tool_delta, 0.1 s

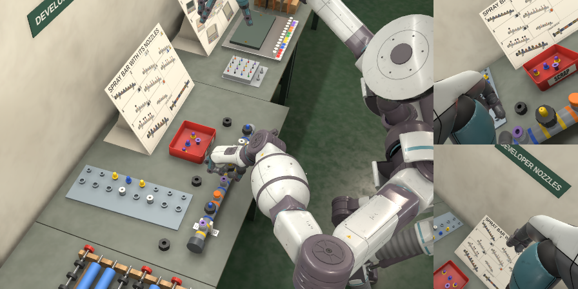R 64 897 1355, 0 100 0, -99 0 10, 119, tips 21 -14 152, 30 130 154, 6 130 155. L 70 1285 1051, -6 100 3, 94 7 -35, 12, tips 24 -36 133, 26 -81 135, 9 -54 92. Base. Camera 1398, 3 73 68, 100 -4 0

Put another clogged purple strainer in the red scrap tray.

R499500500500500500500t500500500i500500500 L500499502500500500499t500501500i500500500m500500500 B500500500
